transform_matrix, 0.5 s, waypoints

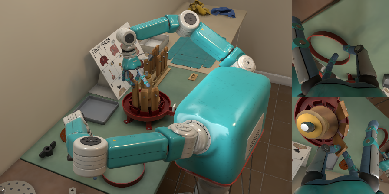R 432 21 1005, -20 2 -98, 13 99 0, 5, tips 0 -7 121, 83 0 119, 0 11 122, -76 0 122. L 369 352 833, -29 -18 -94, 79 52 -34, 20, tips 0 17 123, 96 0 108, 0 -16 123, -93 0 111. Base. Camera -257 950 1760, 45 -67 -59, -83 -56 0
right matrix: -0.970 0.130 -0.205 0.432 0.127 0.992 0.024 0.021 0.206 -0.003 -0.979 1.005; gripper: 0.005; thumb: 0.000 -0.007 0.121; index: 0.083 0.000 0.119; middle: 0.000 0.011 0.122; ring: -0.076 0.000 0.122
left matrix: -0.549 0.786 -0.286 0.369 0.836 0.517 -0.183 0.352 0.004 -0.339 -0.941 0.833; gripper: 0.020; thumb: 0.000 0.017 0.123; index: 0.096 0.000 0.108; middle: 0.000 -0.016 0.123; ring: -0.093 0.000 0.111
base: 0.000 0.000 0.000

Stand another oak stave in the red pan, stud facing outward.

right matrix: -0.969 0.138 -0.205 0.433 0.129 0.990 0.056 0.019 0.211 0.027 -0.977 1.001; gripper: 0.000; thumb: 0.000 0.021 0.097; index: 0.085 0.000 0.118; middle: 0.000 -0.030 0.077
left matrix: -0.548 0.786 -0.286 0.368 0.836 0.517 -0.183 0.352 0.004 -0.340 -0.941 0.833; index: 0.097 0.000 0.108; middle: 0.000 -0.017 0.123; ring: -0.097 0.000 0.108
base: 0.000 0.000 -0.001
